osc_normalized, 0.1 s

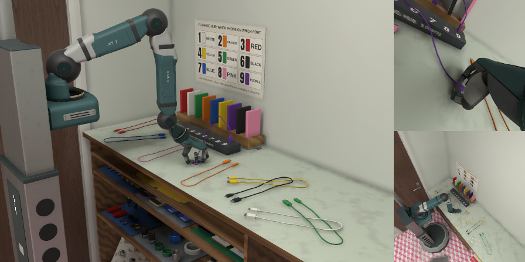R 508 -137 -5, 4 8 -100, 90 -44 0, 2, tips 18 34 106, 18 58 107, 7 44 66. Base. Camera -550 -1573 732, 56 76 -32, 80 -60 -1

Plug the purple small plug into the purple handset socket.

[0.000, 0.000, 0.000, -0.041, 0.027, 0.073, 1.00, 0.000, 0.000, 0.000, 0.000, 0.000, 0.000, 0.000, 0.000, 0.000, 0.000, 0.000, 0.000]
